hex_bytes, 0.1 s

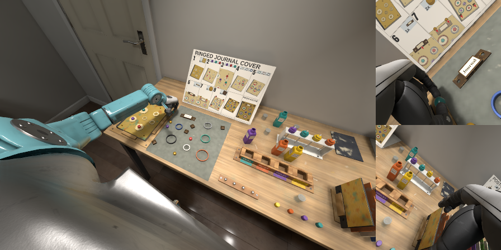R 446 369 40, 0 100 0, 56 0 83, 96, tips 15 -12 123, 21 106 124, 4 106 125. L -84 570 551, 0 100 0, -53 0 -85, 4, tips 18 -33 106, 18 -59 108, 6 -44 64. Base. Head 34 51. Camera 598, 0 78 63, 100 0 0

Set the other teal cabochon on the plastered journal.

8008008008008008000008008008008008008008008008007988CB78E800800800FFF800800800800800800800800800800800800800800
